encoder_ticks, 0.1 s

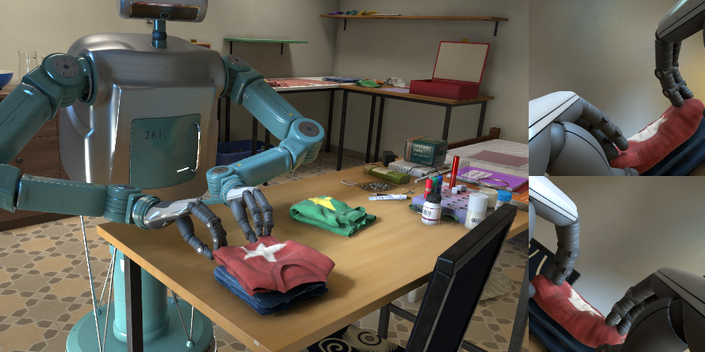R joints 56 54 -78 119 -44 -49 106, 587 -153 57, 73 26 -63, 62 12 77, 22, tips 15 28 125, 21 66 125, 4 65 125. L joints 77 14 -102 102 -31 -80 106, 589 -51 57, 75 -22 -63, -62 9 -78, 22, tips 15 -28 124, 21 -65 125, 4 -65 125. Torso joints 167. Base. Camera 1267 -648 440, -71 64 -28, 66 75 4
2690,2661,1165,3401,1542,1487,3259,22,15,28,125,21,66,125,4,65,125,2927,2209,884,3206,1693,1133,3250,22,15,-28,124,21,-65,125,4,-65,125,167,0,0,2048

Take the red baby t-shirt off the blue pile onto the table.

2701,2687,1168,3414,1570,1503,3244,21,15,29,125,21,65,125,4,65,125,2941,2238,889,3239,1715,1146,3232,21,15,-28,124,21,-65,125,4,-64,125,167,0,0,2048
